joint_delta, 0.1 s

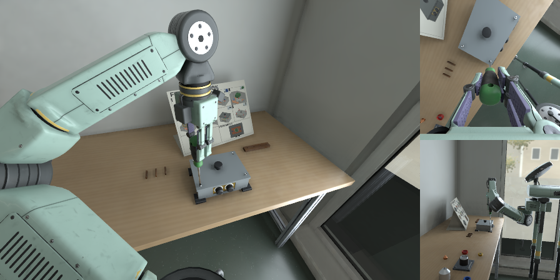R joints -52 112 51 115 51 112 -18, 539 -75 231, 0 1 -100, -87 -49 -1, 30. Torso joints 597. Base. Head -16 37. Camera 239 -23 491, 77 -21 -61, -27 -96 0

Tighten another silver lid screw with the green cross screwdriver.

R506489498506507503801470 T501 B500500500 E500500
